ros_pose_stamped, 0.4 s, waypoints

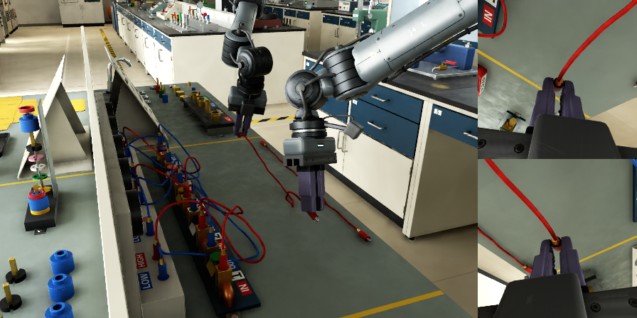R 169 -112 106, 7 -33 -94, 96 -24 15, 11. L 185 340 109, 8 37 -93, -91 -34 -21, 11. Base. Camera 535 960 493, -29 -87 -39, -95 32 0
right_pose: {position: {x: 0.1693, y: -0.1120, z: 0.1060}, orientation: {x: 0.783, y: 0.597, z: -0.076, w: 0.155}}
right_gripper: {position: 0.0115}
left_pose: {position: {x: 0.1853, y: 0.3402, z: 0.1092}, orientation: {x: -0.817, y: 0.544, z: 0.072, w: 0.178}}
left_gripper: {position: 0.0115}
base: {forward: 0.0000, left: 0.0000, turn_left: 0.000}

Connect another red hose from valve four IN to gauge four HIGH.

right_pose: {position: {x: 0.2456, y: -0.0780, z: 0.1505}, orientation: {x: 0.849, y: 0.518, z: 0.085, w: 0.054}}
right_gripper: {position: 0.0005}
left_pose: {position: {x: 0.2781, y: 0.2923, z: 0.1569}, orientation: {x: -0.895, y: 0.424, z: -0.096, w: 0.099}}
left_gripper: {position: 0.0005}
base: {forward: 0.0000, left: 0.0002, turn_left: 0.000}
